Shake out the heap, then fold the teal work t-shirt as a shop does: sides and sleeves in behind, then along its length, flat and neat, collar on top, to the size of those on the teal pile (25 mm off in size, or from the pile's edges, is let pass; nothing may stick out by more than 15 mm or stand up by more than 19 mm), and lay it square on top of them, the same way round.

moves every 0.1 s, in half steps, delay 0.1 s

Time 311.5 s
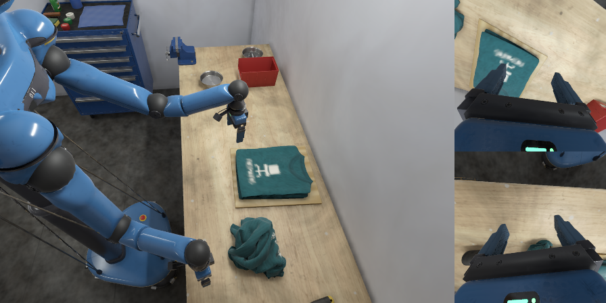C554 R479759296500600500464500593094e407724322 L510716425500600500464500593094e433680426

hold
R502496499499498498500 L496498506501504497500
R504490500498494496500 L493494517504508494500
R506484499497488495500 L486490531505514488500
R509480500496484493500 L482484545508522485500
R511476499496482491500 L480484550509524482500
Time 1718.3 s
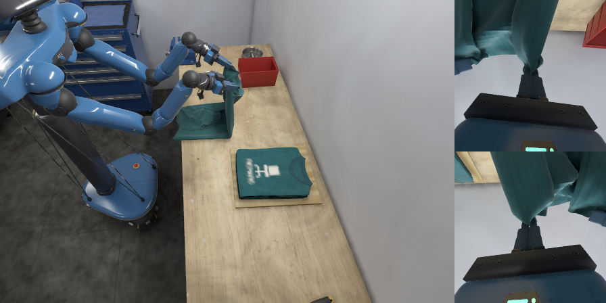C554 R510703484581546537458500591005e409734448 L505703525587546482521500598003e398733535

R477506485503506496500 L472506507500494496500
R475508485503506496500 L473506504500496496500
R474508488501504497500 L474510502499496498500
R475510490501504497500 L474510502499496498500
R476510492500504496500 L474510502500496496500
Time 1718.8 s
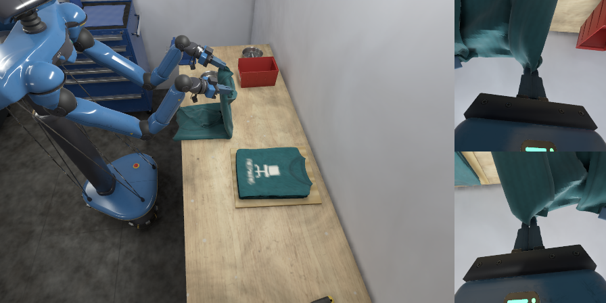C554 R503705480583543534462500593005e404740446 L498706526589543486516500599003e392739535

R476510492500504496500 L475510499500496496500
R479508494 L479508499
R487506495502502499500 L486506498499498498500
R494504496 L493504499
R497500499 L498502501
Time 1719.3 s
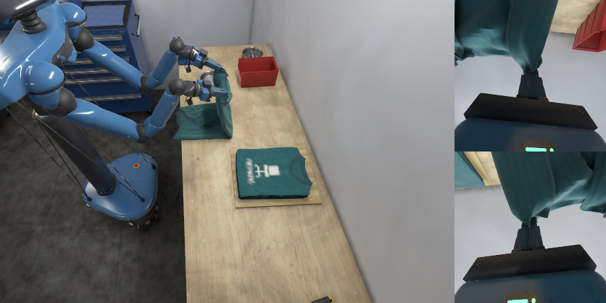C554 R498708478585541532465500594005e399746445 L492708526591541488513500599003e387745534

hold
hold
hold
hold
hold
hold
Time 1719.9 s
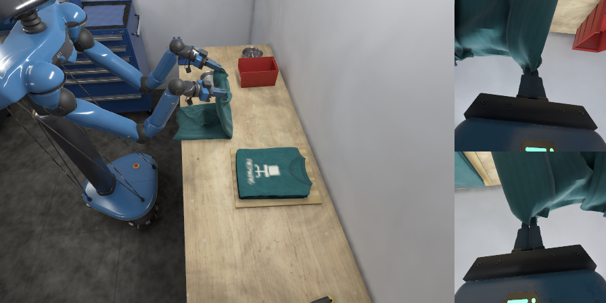C554 R498708478585541532465500594005e399746445 L492708526591541488513500599003e387745534

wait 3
R490504498501500497500 L490504498501498497500
R480512496501502497500 L479510497
R469520495500504496500 L467516496500498496500
R459522493502504495500 L460522495500496496500
R454526493502504495500 L457526494500496496500
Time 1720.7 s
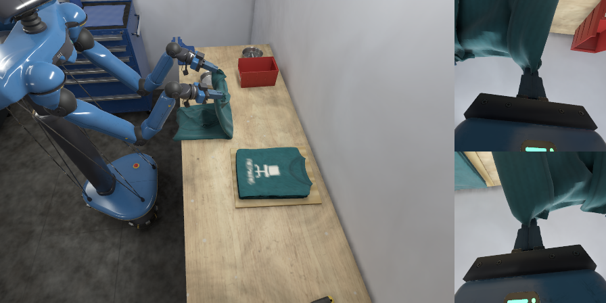C554 R491712477587538531467500594005e392752444 L486712525592538490511500599003e380751533

R457524494502504495500 L457524494500496496500
R457526494502502495500 L457526494499498494500
R457526494500500496500 L455526495
R455526495500500496500 L455524495500500496500
R455524495 L455524495500500496500
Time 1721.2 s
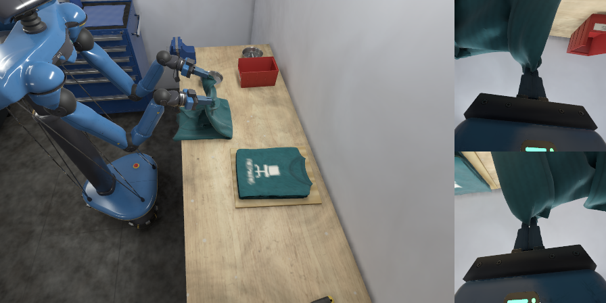C554 R481719476589534530468500595005e380759442 L475718524594534491510500600003e369758533

R457524494503500496500 L455526495500500496500
R458526496502500495500 L457526494500500496500
R458526496502500495500 L458526496500500496500
R457528494 L458526496500498496500
R457530494501500497500 L458528496500498496500
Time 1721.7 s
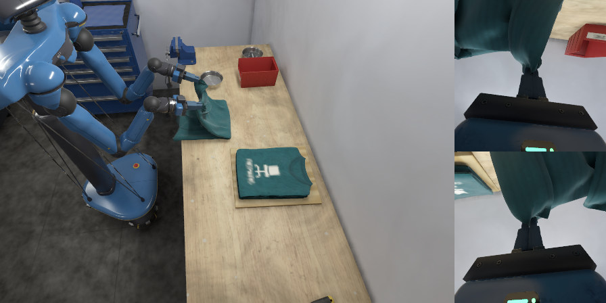C554 R469726474591530530468500595005e365766438 L463726523595530491510499600003e353765533

R458530496502500495500 L458530496498500496500
R460530495502500495500 L460532495498500496500
R462532496500500496500 L462532494500500496500
R465534497500500496500 L464534495500500496500
R467536496503500496500 L467536496500500496500
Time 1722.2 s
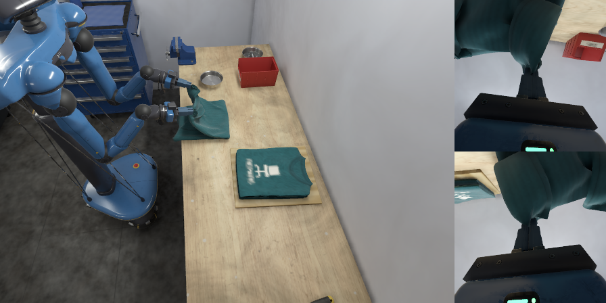C554 R458735473592526531468501595005e348769432 L452735521596526491509500600003e335769534

R469538495503500496500 L470538497500500496500
R470542497500500496500 L470540497500500496500
R470544497500500496500 L470544497500500496500
R471542496503500496500 L471544496500500496500
R471542496503500496500 L472542498499500494500
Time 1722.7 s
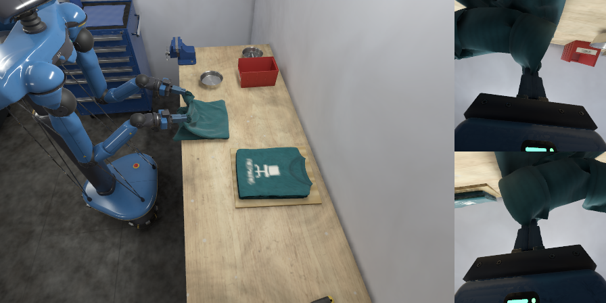C554 R449746472593522531468500595005e331769425 L443746520597522491509500600003e318769536

R472542498500500496500 L472542498
R472542498500500496500 L471542496500500496500
R474542497502500495500 L472542498499500494500
R476544496503500492500 L477544498498500492500
R478546495503500492500 L479544499498500492500
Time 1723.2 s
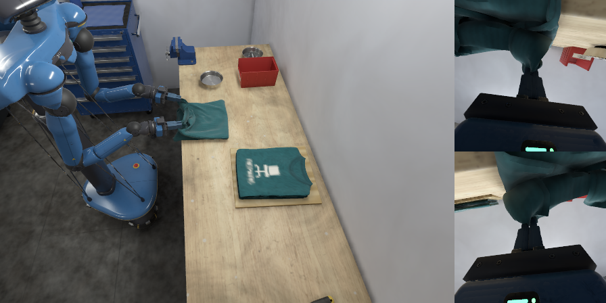C554 R442758471594517531468500595004e319767418 L436758520598517491510500600003e303767539

R480546496503500492500 L479544499500500491500
R483544497503500492500 L481544498500498491500
R486534498504500494500 L486536498499498494500
R488524499502500495500 L491524500500500496500
R494514501 L494514501
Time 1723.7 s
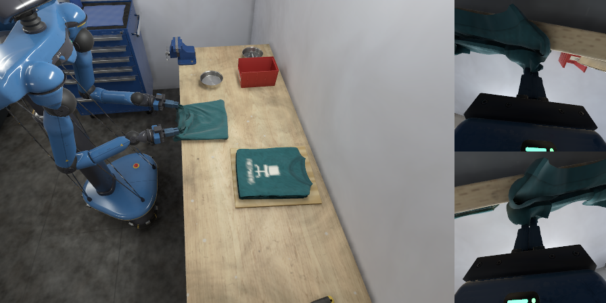C554 R437769471594509532468500595005e312764413 L431769519599509491509500600003e295765542

L498504501499500498500
L500500500
hold
hold
hold
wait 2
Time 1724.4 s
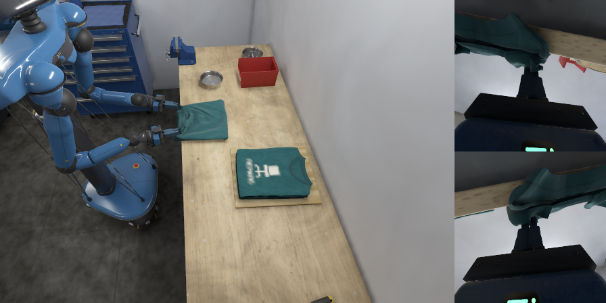C554 R436770471594508532468500595005e311764412 L431770519599508491509500600003e294764542

R493502499 L493502499
R486504498 L486504498
R482504495 L484504499
R482504495 L484506499
R483504497 L484506499501502502500
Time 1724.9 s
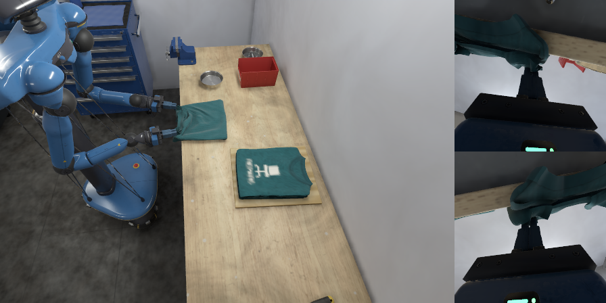C554 R433771470594508532468500595004e310763411 L428771519599508491509500600003e292764543

R484504499501500502500 L484504499
R490502498 L491502500
R497500499
L500500500
hold
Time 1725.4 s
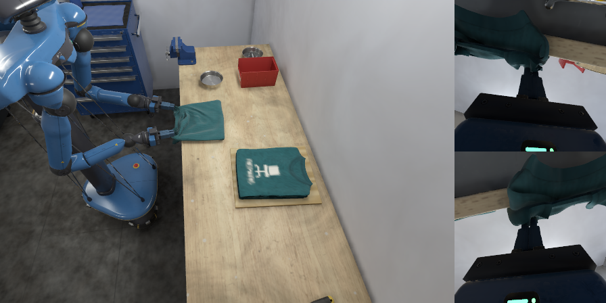C554 R431772470594509532468500595004e308762408 L425772519599509490510499599003e290762544

hold
hold
hold
R500502500
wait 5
R494502501500500500509 L494504501497498499510
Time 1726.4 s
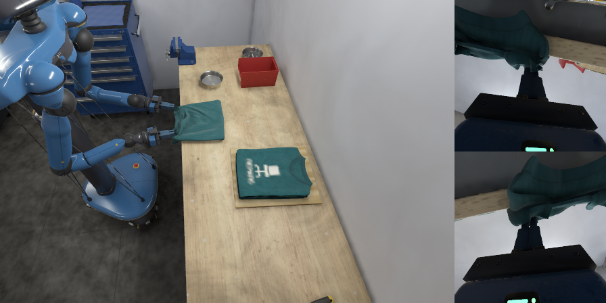C554 R431772470594509532468500595004e308762409 L425772518599509490510499599003e290762544

R489506501500502500522 L489508501497498499523
R486510498 L487510500
R482510495500500500518 L484510499500500500529
R477512494 L478510500501500502500
R472510493499500503500 L471510501500500504506
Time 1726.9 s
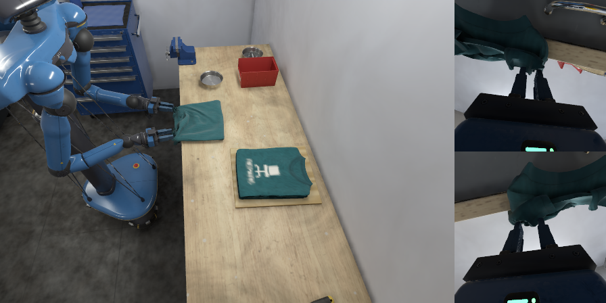C554 R428774469595509531469500595032e307761406 L422774518599509491509501600027e287761546

R472504493 L471504501
R475498494499500503500 L474498502501500502500
R477496494499500503500 L476494501501500502500
R479494494 L478496500
R488496497 L487496500
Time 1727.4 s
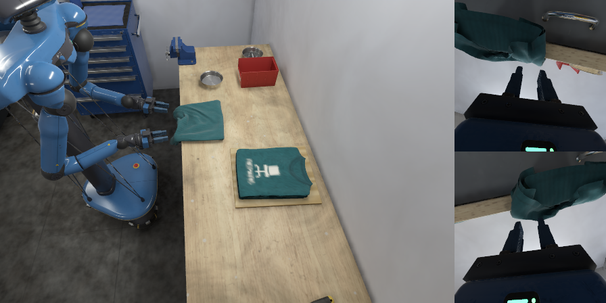C554 R421775468594511531469500595032e304757400 L415775519599512491509500600033e282758550

hold
R500500500
hold
hold
hold
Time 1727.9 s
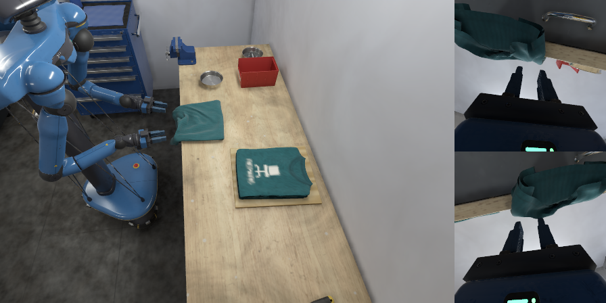C554 R419774467594511531469500595032e303756398 L413774519599512491509501600033e280757551

hold
hold
hold
hold
hold
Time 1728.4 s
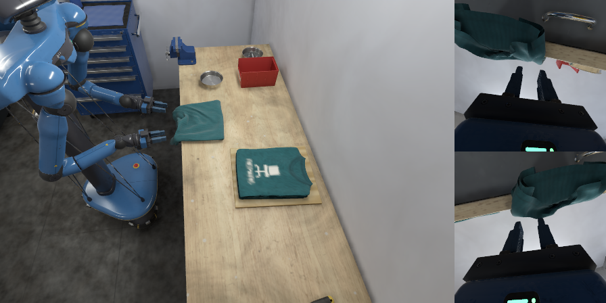C554 R419774467594511531469500595032e303756398 L413774519599511491509501600033e280757551

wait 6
R505480502497504504500 L504480500500494504497
R511460504495510509493 L512460497503488510500
R516444506493518512500 L517444494505482515500
R521436506490520516490 L522436496506480517493
R523444506486512516500 L524446499512488516500
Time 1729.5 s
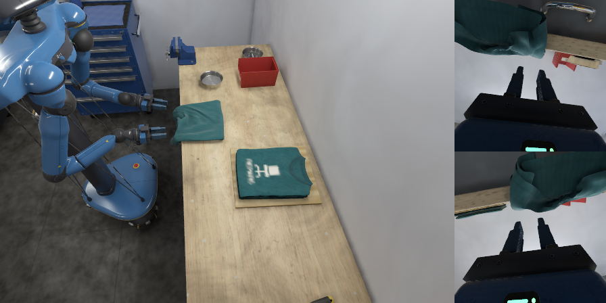C554 R421767468596517523476502597032e309759398 L415766518598518499501499600030e286759554

R524460504479500512495 L525460501520500517500
R525468501473492509500 L526466503523506515500
R527470500472490507500 L527470505525510515496
R529474499472488507500 L529476506525514515500
R531478500471486510496 L529480506525514515500
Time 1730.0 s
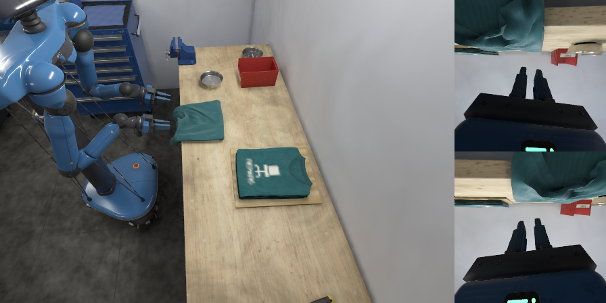C554 R429754469593533518474521594020e319766412 L423754519594533504503479598019e302766544

R531482500471486510500 L529480506527514514500
R530482499470486508500 L530482507527514514497
R530482499470486508500 L530484507528512515500
R532484498471488510497 L530484507526512516500
R532488498471488510500 L530486507525512515500
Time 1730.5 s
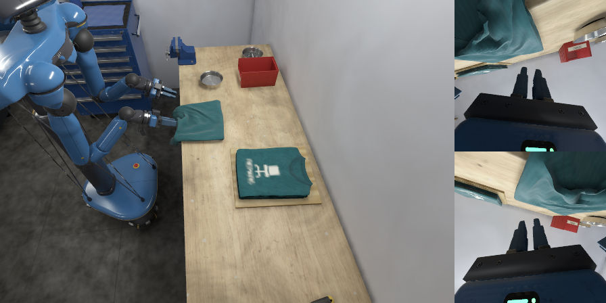C554 R437749469587546519460543581013e333769425 L431750520589546502520457588016e319770537

R532486498472486507500 L530486507525514515500
R530486499472484507500 L529486506525516515500
R529486499475482508500 L530486507524518513497
R529486499477482507500 L528486507521518512500
R529486499475482508500 L528486507521520512500
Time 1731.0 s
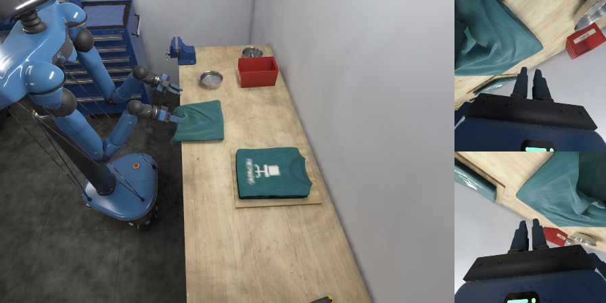C554 R445746468581556518447557563013e346769432 L439746522583556501537443573016e334769533

R529486499475480508500 L529486508522520514500
R530486499477480507500 L529486508522520514500
R530488499477480507500 L529488508521520512500
R529488499475480508500 L529488508521520512500
R529488499475482508500 L529488508522518514500
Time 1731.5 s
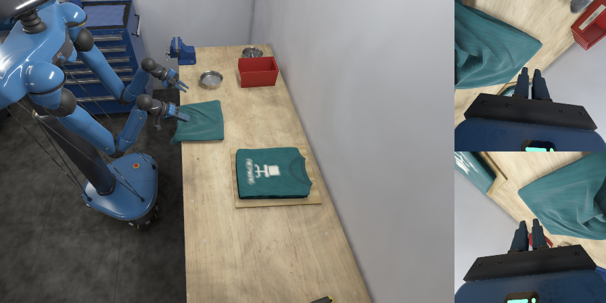C554 R453743468573565519433564537013e363766438 L447743524575566498557436551013e352765532

R530490499477482507503 L529490508522518514503
R530492499477480507500 L529492508521520512500
R528492498477480507500 L527492509521520512500
R521492498481484507500 L522492509518516509500
R515494499487490504495 L514494506512510505496
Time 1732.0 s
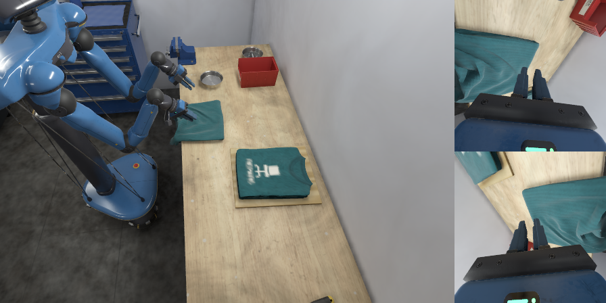C554 R462740468565574516424565508016e378760442 L455740527566575500572436525016e367759531

R508496498492494502500 L506496504506506504500
R502498499
hold
hold
hold
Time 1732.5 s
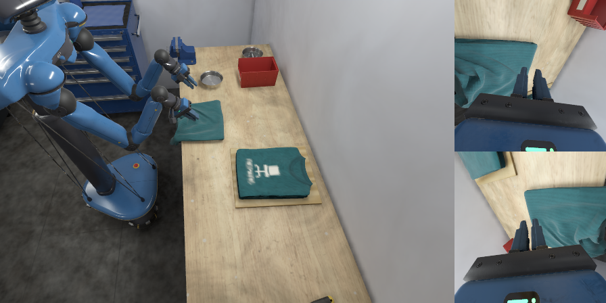C554 R464740468563577514423563500011e381758443 L457740528564577501576437518016e370757531

hold
hold
hold
R511508504499500503503 L498510492495500504500
R524516508497500508500 L498520481492502511500
R536524514496500511500 L497528470487504515500
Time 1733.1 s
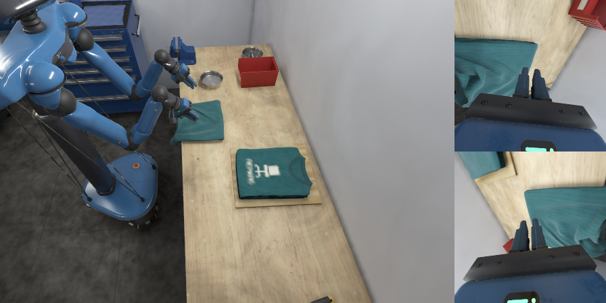C554 R465741468561578514421562499011e383757444 L457741526562578499577439519012e370757531

R544530517495498513496 L496534464483506520500
R544534517494498516500 L498538463482506522500
R540532514494498516500 L498536463480506523500
R536530514495498513500 L496534464482506522500
R530530512496498511494 L496530464482508522500
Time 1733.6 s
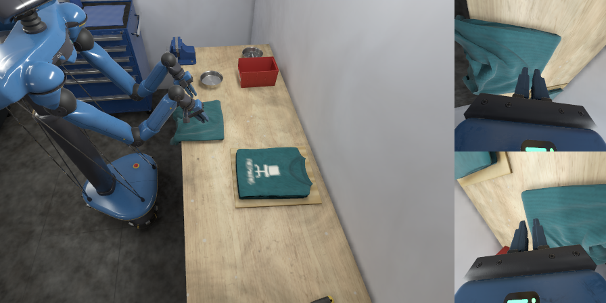C554 R476749472551586511414551496012e390752446 L456750518547587484587456523012e372756531

R528530511495498509500 L499528461482510522500
R526528512495500509500 L501526462485510523500
R523526511495500507500 L503524461485510523500
R522526509496498506495 L504524462485510523500
R520528510496498506500 L504526467485512523500
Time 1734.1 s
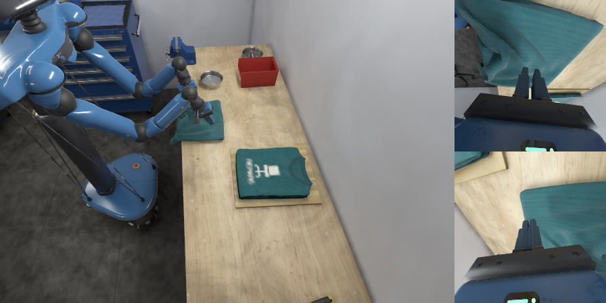C554 R484757475542590507410543493002e396747449 L456758507526591467596480520012e378752531

R518532509495500509500 L501526470485512523500
R516536510495500509500 L498528479485508520500
R516540510496498506500 L497534484490506516500
R512548510498498505500 L497544490494504510500
R509552509501500506500 L499550494
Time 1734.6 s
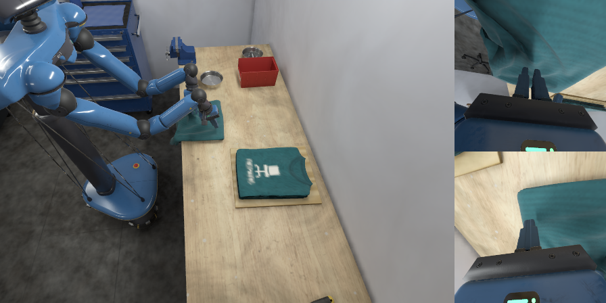C554 R489767478535594504407535490000e399743450 L457766500504589454599502512012e382749531

R504546505 L498544496
R501532502500500500500 L499530498
R498516501 L500514500
hold
hold
